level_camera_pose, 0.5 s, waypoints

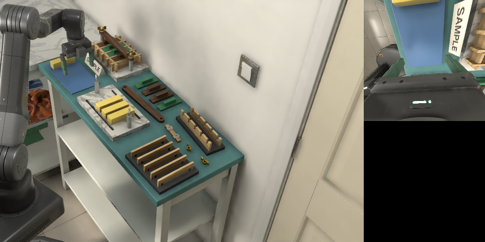R -344 1159 1601, 0 100 -1, 79 0 61, 110. Base. Camera 1234, 5 66 75, 100 -7 0
R414790650500600499579500561110 B500500500

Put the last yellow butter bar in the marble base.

R391794678500600500579500561110
